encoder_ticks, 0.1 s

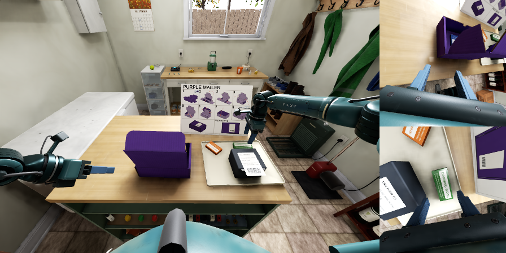R joints 94 45 -112 69 -80 73 -59, 558 -349 95, 1 0 -100, 99 -17 1, 63. L joints 77 91 -90 132 -91 41 22, 382 258 158, 41 -48 -77, -35 -87 36, 55. Torso joints 479. Base. Camera 114 -8 539, 78 -7 -63, -9 -100 0
3123,2565,771,2834,1139,2878,1380,63,2920,3088,1029,3552,1013,2516,2300,55,479,0,0,2048

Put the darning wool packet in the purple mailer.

3082,2546,767,2820,1124,2839,1389,63,2920,3088,1029,3553,1012,2517,2302,55,479,0,0,2048
